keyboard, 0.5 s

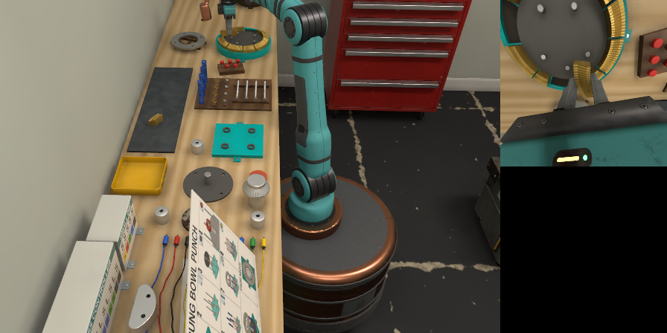R -83 967 1946, -1 100 -1, 14 -1 -99, 26. Camera 1061, 1 67 74, 100 -1 0

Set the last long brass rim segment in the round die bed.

> d72 f8 w91 e23 x25
